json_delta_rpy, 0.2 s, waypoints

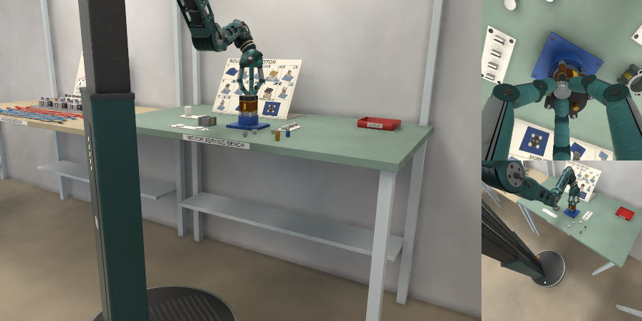R 478 267 1003, 0 1 -100, -49 87 0, 19, tips 0 -17 152, 16 9 153, -15 9 153. Base. Camera -300 -1185 1166, 43 86 -26, 89 -45 0

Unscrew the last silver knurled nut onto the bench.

{"arm": {"position": {"x": 0.0, "y": 0.1, "z": -0.1}, "rotation": {"roll": 0.0, "pitch": 0.0, "yaw": 4.0}, "grip": 0.02, "thumb": {"thumb_x": 0.0, "thumb_y": 7.0, "thumb_z": -3.0}, "index": {"index_x": -9.0, "index_y": -5.0, "index_z": -5.0}, "middle": {"middle_x": 8.0, "middle_y": -5.0, "middle_z": -5.0}}}
